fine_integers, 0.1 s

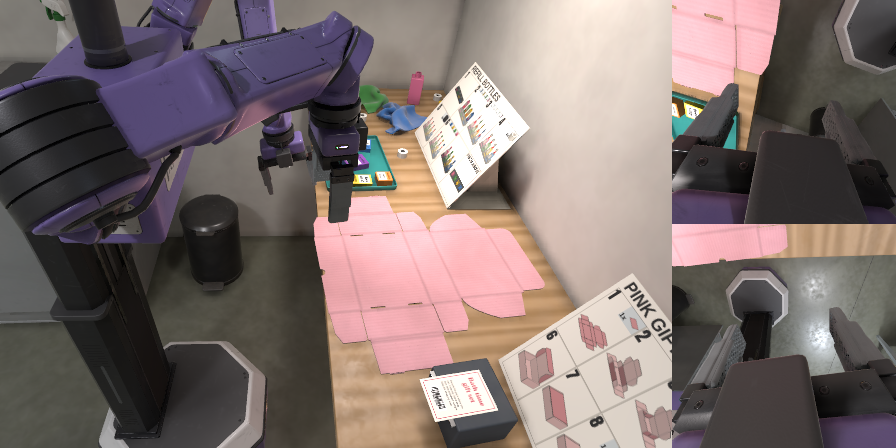R 395 -182 1224, 2 -2 -100, 19 -98 2, 94. L 335 146 999, 20 2 -98, -97 -10 -20, 94. Base. Camera 341 -711 1632, 10 74 -66, 100 -6 7
39482,-18167,122359,31050,2902,278,9400,33544,14603,99855,-22177,19920,-2058,9400,0,0,0

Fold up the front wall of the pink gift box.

43826,-14482,116242,29550,8946,963,9400,33669,14655,99785,-22195,19931,-2046,9400,2,0,-5
